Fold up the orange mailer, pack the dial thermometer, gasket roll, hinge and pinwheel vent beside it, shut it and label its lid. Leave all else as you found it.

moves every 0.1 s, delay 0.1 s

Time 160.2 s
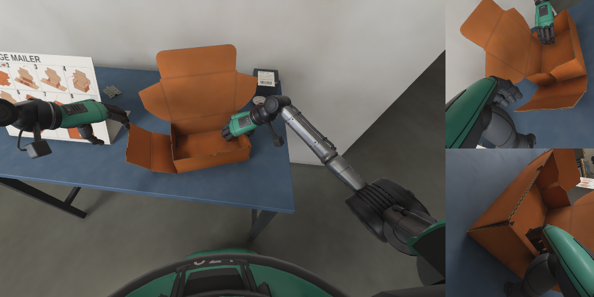C553 R516629363503592539402511482064t515507624i520585625m504587625r487587622l472589609e579584280 L419594336501597524427517434065t515493624i521413625m504413625r487413622l473411609e374545234 E495550

L468536496503498497500
Ri504506500 L482543500504500496500
L501538504505502496500
Ri504506500 L516525509505503497500
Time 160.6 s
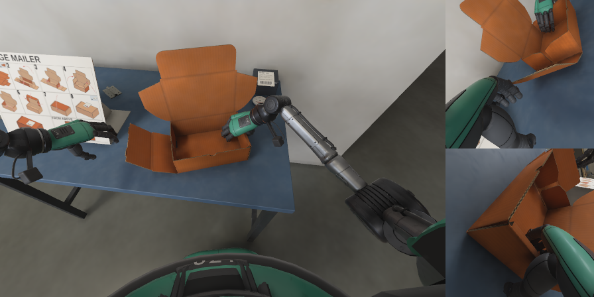C553 R516629363503592539402511483064t515507624i521585626m504587625r487587622l472589609e579584280 L407610335507595530429526435065t515493624i521413625m504413625r487413622l473411609e373543229 E495550

L524504511503504499500
Ri504507500 L524489511501505500500
L520487508501504500500
L517492506502505500500
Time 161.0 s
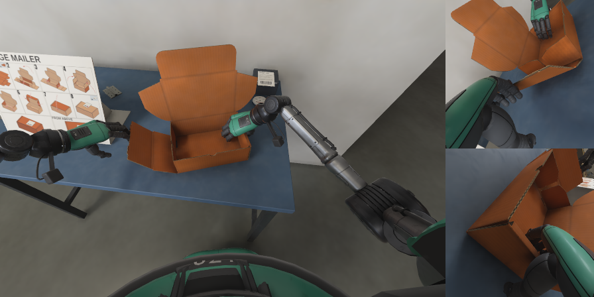C553 R516629363503592539402511483064t515507624i521586625m504587625r487587622l472589609e579584280 L417611339510594533425530440065t515493624i521413625m504413625r487413622l473411609e376554231 E495550

Ri504507500 L522490508503508499500
L530485512504511497500
L536484514506512496500
L540487514507512496500
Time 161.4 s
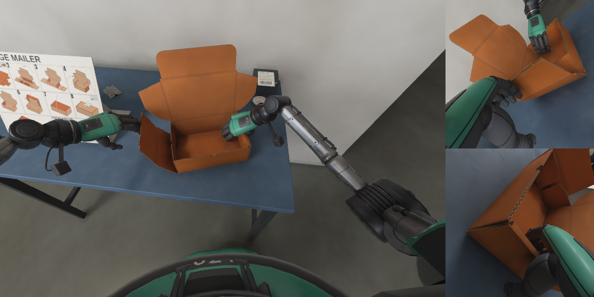C553 R516629363503592540402511483064t515507624i521586625m504587625r487587622l472589609e579584280 L428605343517591537419534452065t515493624i521413625m504414625r487413622l473411609e379559235 E495550

Ri505508500 L541495514507511494500
L540502514508510491500e521528517
L536511512508508489500
Ri504508500 L532517511508505489500
